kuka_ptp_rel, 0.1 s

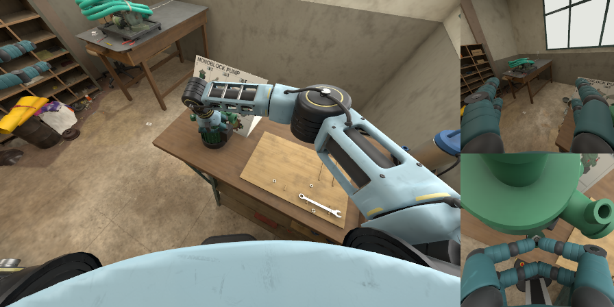R joints 85 -1 -98 64 -109 84 -19, 551 24 192, 26 -17 -95, -8 -99 15, 3, tips 19 -10 107, 19 9 109, -19 5 106, -19 -4 106. L joints -7 47 47 137 -128 60 -83, 477 426 528, 100 4 -7, 3 -99 -14, 112, tips 19 66 131, 19 -66 131, -19 -66 131, -19 66 131. Torso joints 769. Base. Camera 122 -4 675, 53 -4 -84, -8 -100 0

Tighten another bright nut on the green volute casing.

R: PTP_REL {A1 -0.06, A2 0.04, A3 0.14, A4 -0.04, A5 0.00, A6 -0.06, A7 1.04}
R: GRIP(0.0)
R: SET_thumb({thumb_x 0.0, thumb_y -6.1, thumb_z 4.3})
R: SET_index({index_x 0.0, index_y 9.9, index_z 9.4})
R: SET_middle({middle_x 0.0, middle_y 8.6, middle_z 7.6})
R: SET_ring({ring_x 0.0, ring_y -8.0, ring_z 7.0})
